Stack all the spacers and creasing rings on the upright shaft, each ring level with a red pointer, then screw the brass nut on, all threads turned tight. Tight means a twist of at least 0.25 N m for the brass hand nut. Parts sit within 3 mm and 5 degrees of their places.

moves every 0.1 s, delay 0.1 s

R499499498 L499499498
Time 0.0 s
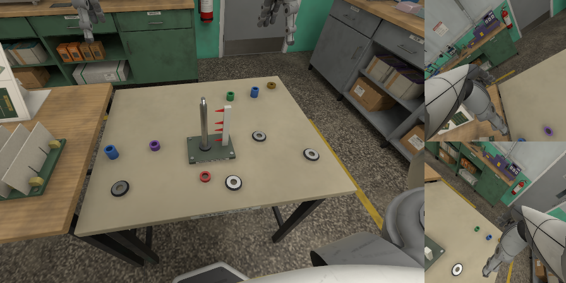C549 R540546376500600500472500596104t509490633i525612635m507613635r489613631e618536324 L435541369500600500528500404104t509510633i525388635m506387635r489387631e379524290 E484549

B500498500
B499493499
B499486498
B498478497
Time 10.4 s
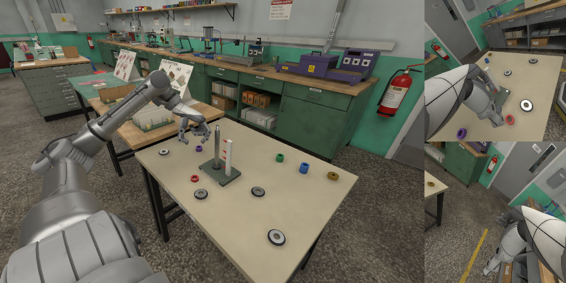C532 R651552254500600500575500566104t509490633i525612635m507613635r489613631e638543161 L485597395503597476400501491025t515478622i517420624m507453580r489457571e405580347 E549532

L495551501498506500500
L496546501498506500500
L496540501498506500500
L497530500499506500500
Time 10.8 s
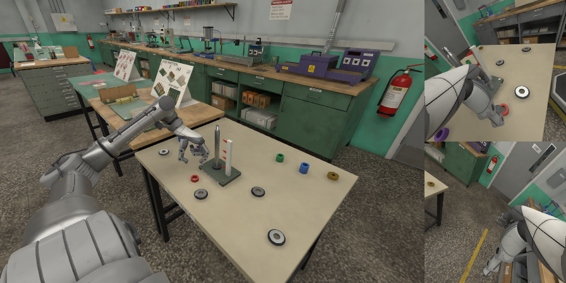C532 R651552254500600500575500566104t509490633i525612635m507613635r489613631e638543160 L483619396500596472400500500025t515478622i517420624m507453580r489457571e408590345 E549532

L498519500499505500500
L499508499
L500501499
hold
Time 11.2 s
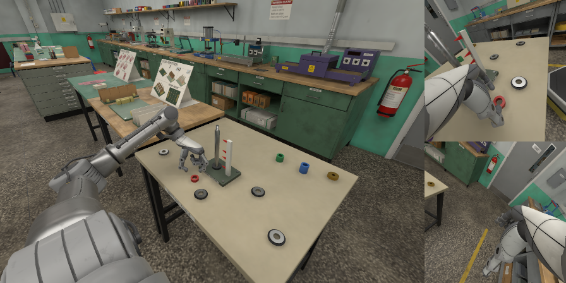C532 R651552254500600500575500566104t509490633i525612635m507613635r489613631e638542160 L482629396499595470400501507025t515478622i517420624m507453580r489457571e410594345 E549532

hold
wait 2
L499498498
L499497498
hold
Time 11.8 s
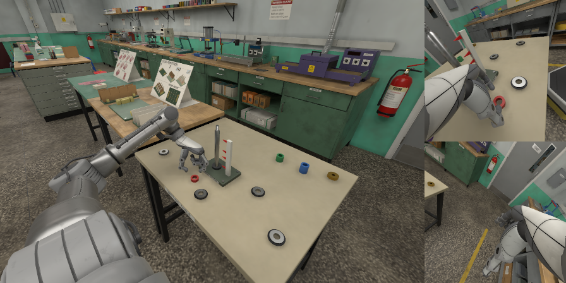C532 R651552254500600500575500566104t509490633i525612635m507613635r489613631e638543160 L482629396498596470400500506025t515478622i517420624m507453580r489457571e410594345 E549532

hold
hold
L502508497500501501500
L504516496
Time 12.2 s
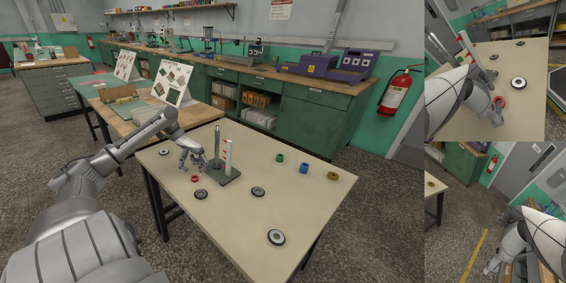C532 R651552254500600500575500566104t509490633i525612635m507613635r489613631e638543161 L482630396498596470400500507025t515478622i517420624m507453580r489457571e410595345 E549532

L503517497
L501515498501500500500
L499511499
L499507499t500498500i500502500
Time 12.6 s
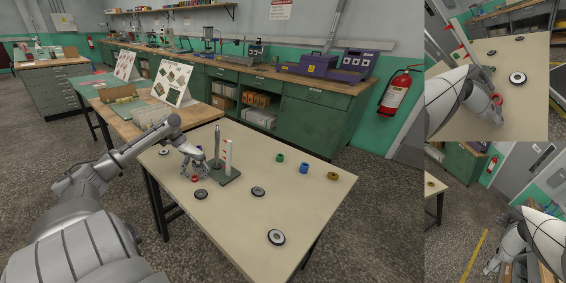C532 R651552254500600500575500566104t509490633i525612635m507613635r489613631e638542160 L483636395497596471400499507025t515478622i517420624m507453580r489457571e411597344 E549532

L500503499t501495500i501505500
L500501498
L500500499t501495500i501505500
Lt501495500i500505500
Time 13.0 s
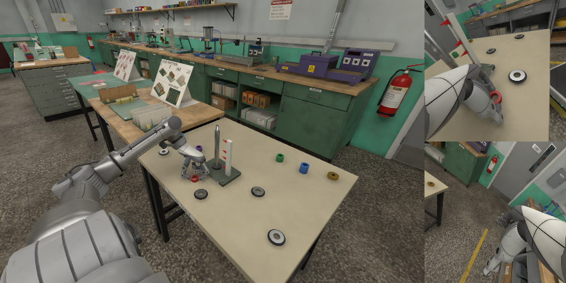C532 R651552254500600500575500566104t509490633i525612635m507613635r489613631e638543161 L483638395497596471400499507017t516473622i518426624m507453580r489457571e411598344 E549532

Lt501495500i500505500
Lt500497499i500503499
Lt500493498i501507497m500500497r500499497
Lt501488496i502512495r500500497
Lt501488496i502512495m500500496r500500497
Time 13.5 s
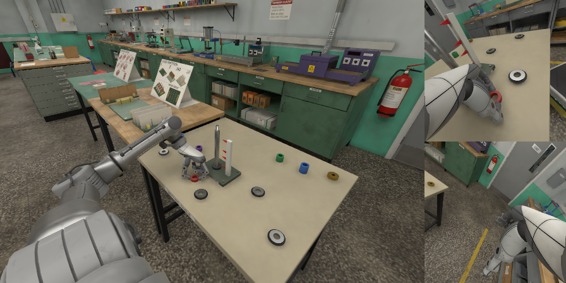C532 R651552254500600500575500566104t509490633i525612635m507613635r489613631e638543161 L483638395497596471400499507015t516472622i517427624m507453578r489456570e411598344 E549532

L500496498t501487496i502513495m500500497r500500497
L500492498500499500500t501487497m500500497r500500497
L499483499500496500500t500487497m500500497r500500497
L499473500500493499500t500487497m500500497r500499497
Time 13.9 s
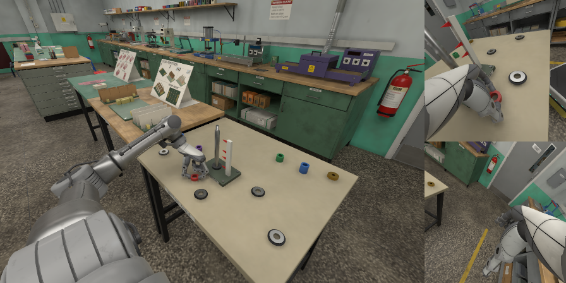C532 R651552254500600500575500566104t509490633i525612635m507613635r489613631e638542160 L483636395498596471400499506014t516471622i518427623m507453574r489456566e411598343 E549532

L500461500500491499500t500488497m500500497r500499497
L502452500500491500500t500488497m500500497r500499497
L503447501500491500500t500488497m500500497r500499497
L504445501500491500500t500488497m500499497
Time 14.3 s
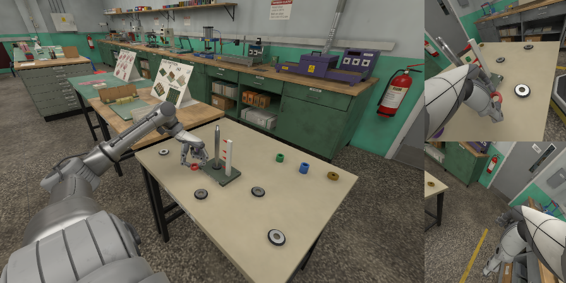C532 R651552254500600500575500566104t509490633i525612635m507613635r489613631e638543161 L484618396502596471400500493005t517465621i519435621m507453571r489455562e407592344 E549532

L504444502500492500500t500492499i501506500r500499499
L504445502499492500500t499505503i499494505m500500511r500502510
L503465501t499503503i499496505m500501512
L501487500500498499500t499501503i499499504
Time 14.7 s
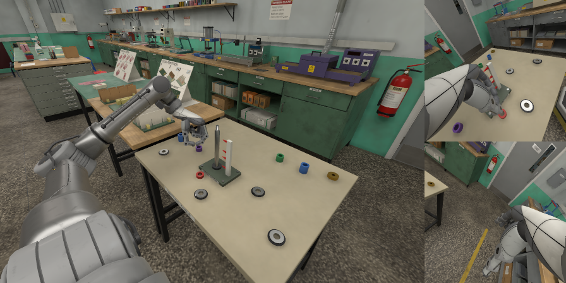C532 R651552254500600500575500566104t509490633i525612635m507613635r489613631e638543161 L486596397505596472402500481000t518460621i519438622m507453574r489456566e406581347 E549532

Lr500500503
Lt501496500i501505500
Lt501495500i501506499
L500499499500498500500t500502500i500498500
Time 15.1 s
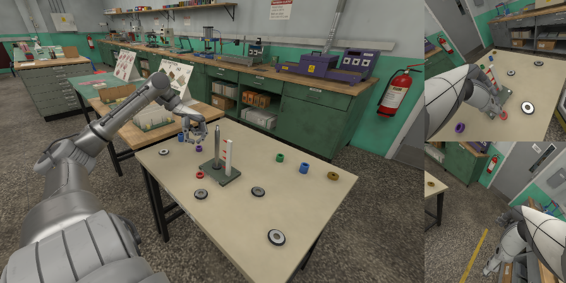C532 R651552254500600500575500566104t509490633i525612635m507613635r489613631e638543160 L486595397506596471402500480000t518458622i519440624m507453580r489457571e406580347 E549532

L499501499499491500500t499507500i499493500
L499504499498484499500t498511500i498489500
L499508499498481499500t498512500i498489500
L499510499498481499500t498512500i498489500
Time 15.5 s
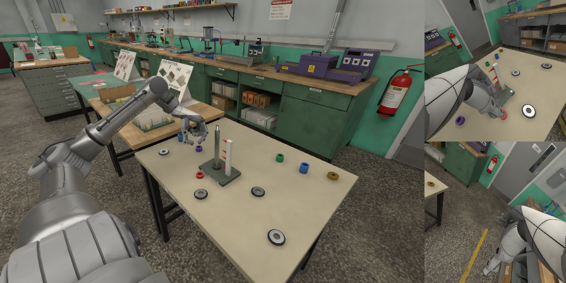C532 R651552254500600500575500566104t509490633i525612635m507613635r489613631e638543161 L486596397511595471406500465006t517465622i518433624m507453580r489457571e404581345 E549532

L499512499498481499500t498511500i498489500
L499513499498481498500
L500513499498482498500
L500513498498482498500i500499499
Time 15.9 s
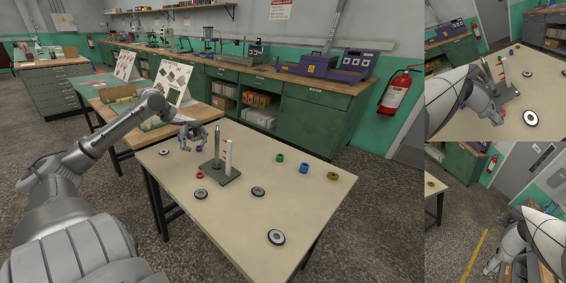C532 R651552254500600500575500566104t509490633i525612635m507613635r489613631e638543161 L486602398521594472420500440024t515477623i517421624m507453580r489457571e399587339 E549532

L499513498498481498500
L499513498499481498500
L500513498499482498500
L500513498499482498500
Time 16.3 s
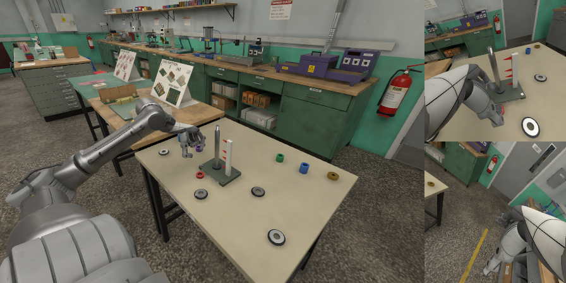C532 R651552254500600500575500566104t509490633i525612635m507613635r489613631e638543161 L487608398531592477440500420025t515478623i517420623m507453580r489457571e396592333 E549532

L500513499499481498500
L500513498499481498500
L500513498499482497500
L500513498500482497500
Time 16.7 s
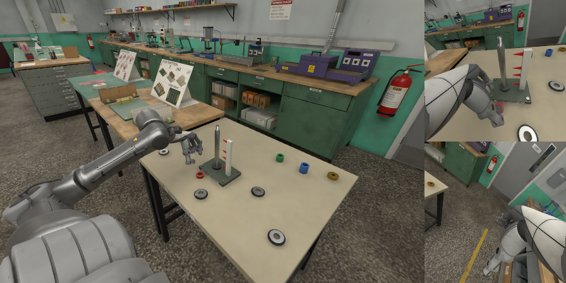C532 R651552254500600500575500566104t509490633i525612635m507613635r489613631e638543161 L487614398540590485464500407025t515478623i517420623m507453580r489457571e395599327 E549532

L500514498500481498500
L500513498500481498500
L500513498500481497500
L500513498500482497500
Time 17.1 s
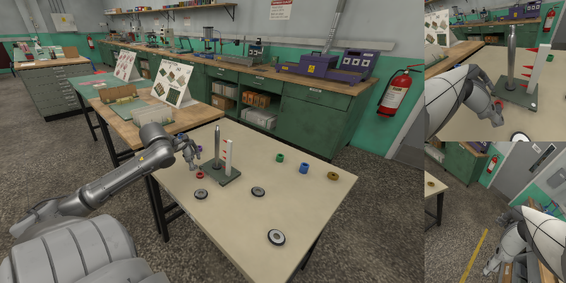C532 R651552254500600500575500566104t509490633i525612635m507613635r489613631e638543161 L487620398547588498495500400025t515478623i517420623m507453580r489457571e399612321 E549532

L501514498500482498500
L501513498500482498500
L501512498500481498500
L501511498501481498500
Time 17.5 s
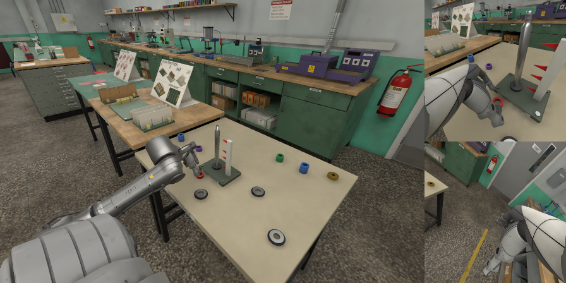C532 R651552254500600500575500566104t509490633i525612635m507613635r489613631e638543161 L488625398549587510519500402025t515478623i517420623m507453580r489457571e404620318 E549532

L500509497501481498500
L500505498501484498500
L500502499500491499500
hold
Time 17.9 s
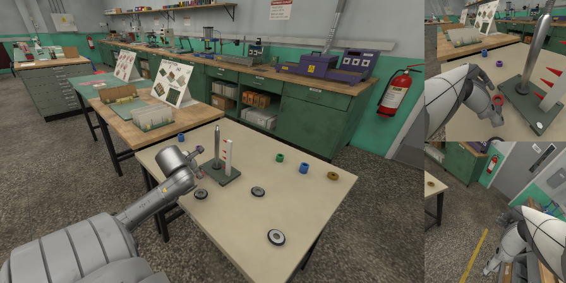C532 R651552254500600500575500566104t509490633i525612635m507613635r489613631e637543161 L488628398548585523544500410025t515478623i517420623m507453580r489457571e413630316 E549532

hold
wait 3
L499500499
L499500500
L499500500
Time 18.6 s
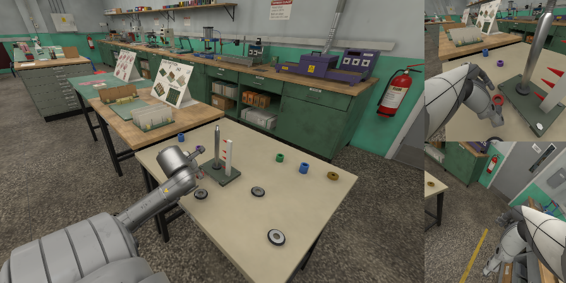C532 R651552254500600500575500566104t509490633i525612635m507613635r489613631e637543161 L488629398547585523544500410025t515478623i517420623m507453580r489457571e413629316 E549532

hold
hold
L503507505
L506514509
L504516507
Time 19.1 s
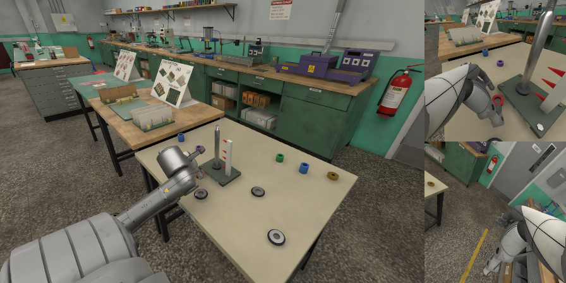C532 R651552254500600500575500566104t509490633i525612635m507613635r489613631e638543161 L488630399547585523544500410025t515478623i517420623m507453580r489457571e414630316 E549532

L501514502
L499511499
L500507499t500498499i500501500
L500504499t501495500i501505501
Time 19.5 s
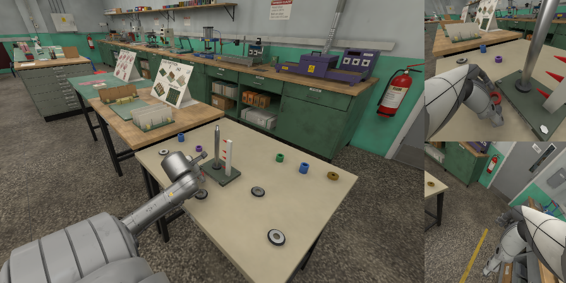C532 R651552254500600500575500566104t509490633i525612635m507613635r489613631e638543161 L489637401547585523544500410025t515478623i517420623m507453580r489457571e415632314 E549532

L499502500t501495500i501505500
Lt501496500i501505500
Lt501495500i501505500
Lt501495500i500505500
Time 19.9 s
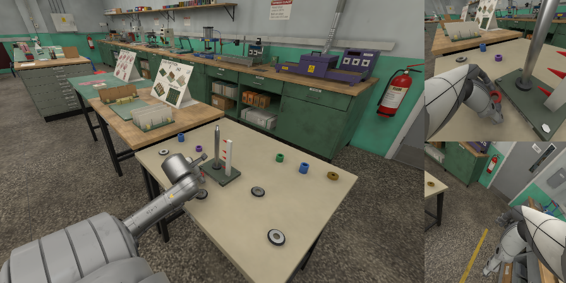C532 R651552254500600500575500566104t509490633i525612635m507613635r489613631e637543161 L489638401548585523544500410018t516473622i518425624m507453580r489457571e416633313 E549532

L500499499t500498499i500502499
Lt500493498i500507497m500500497r500499497
Lt501489497i502511495r500500497
Lt501488497i502512495m500500496r500500497
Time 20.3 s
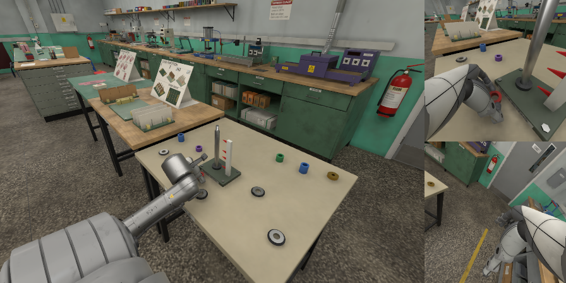C532 R651552254500600500575500566104t509490633i525612635m507613635r489613631e637543161 L489638401547585523544500410016t516472622i517427624m507453580r489457571e416633313 E549532

L499498499t501487497i502513496m500500497r500500497
L499495499t501487497m500500497r500500497e497497503
L499490500501505500500t501487497m500500497r500500497e491491505
L499485501501510500500t501488496m500500497r500500497
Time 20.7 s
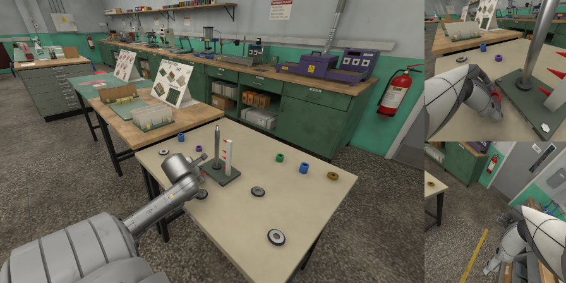C532 R651552254500600500575500566104t509490633i525612635m507613635r489613631e637543161 L489637401547585523544500410014t516471622i518427623m507453575r489456566e415632313 E549532

L499478501500515500500t500488496i502513495m500500497r500499497
L499472501500517499500t500488497m500500497r500499497
L499469501500518499500t500488497m500500497
L500467501500518500500t500488497m500500497r500499498
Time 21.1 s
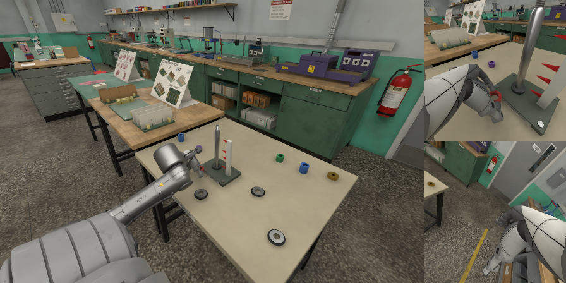C532 R651552254500600500575500566104t509490633i525612635m507613635r489613631e638543161 L489629401551585514525500403014t516471622i518427624m507453571r489456563e408624317 E549532

L500466501500518500500t500488497m500499498
L500467501500518500500t500488497m500499498r500499499
L500467502500518499500t500488497m500499499r500499499
L500466502500518499500t500488497
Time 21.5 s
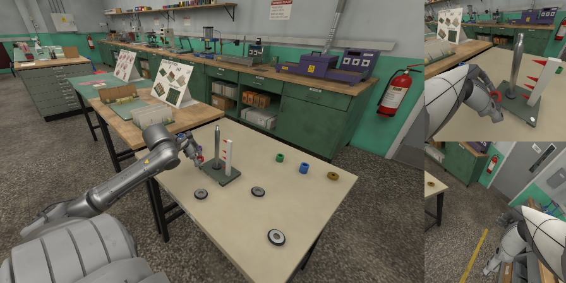C532 R651552254500600500575500566104t509490633i525612635m507613635r489613631e638543161 L490616401553585500499500400015t516471622i518427623m507452568r489455561e401611324 E549532

L500466501500518500500t500488497
L500467501500518500500t500488497
L501466502500518499500t500488497
L501466502500518499500t500488497
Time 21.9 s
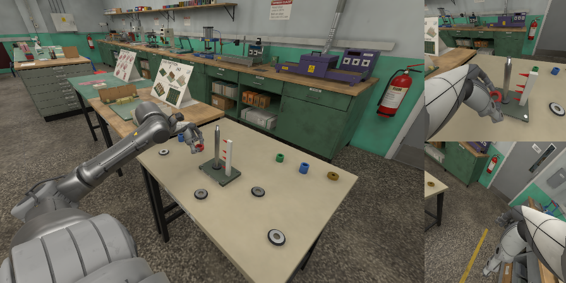C532 R651552254500600500575500566104t509490633i525612635m507613635r489613631e638543161 L490602402551585485472500404015t516471622i518428623m507452568r489454560e397598331 E549532

L503467502500518500500t500488497
L505468503500518500500t500488497
L509469506500518500500t500488497
L514472509500517500500t500488497
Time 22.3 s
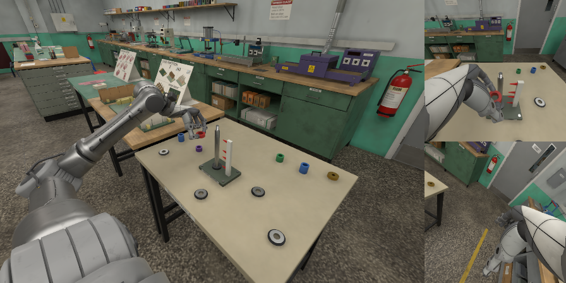C532 R651552254500600500575500566104t509490633i525612635m507613635r489613631e638543161 L492588402545585472447500415015t516471622i518428623m507452568r489454560e400587339 E549532

L520480511500517500500t500488497
L524489513500517500500t500488497
L524496513500517499500t500488497
L521501511500517499500t500488497
